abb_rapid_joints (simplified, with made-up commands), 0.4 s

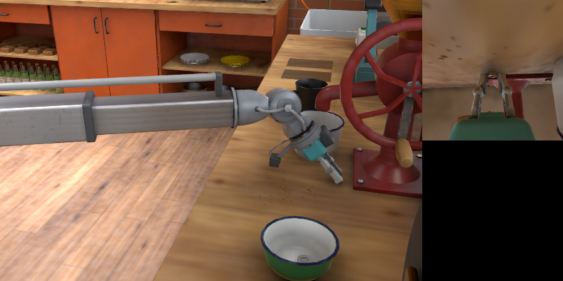R joints -68 254 253 -15 -52 24, 504 1010 18, 42 49 -77, -75 66 1, 18. Torso joints 528. Camera 1121 357 520, -78 44 -44, 49 87 -1
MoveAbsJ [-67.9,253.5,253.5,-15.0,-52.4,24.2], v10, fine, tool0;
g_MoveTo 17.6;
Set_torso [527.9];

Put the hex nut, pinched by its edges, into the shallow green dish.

MoveAbsJ [-67.4,233.0,233.0,-15.0,-50.7,23.1], v300, fine, tool0;
g_MoveTo 11.9;
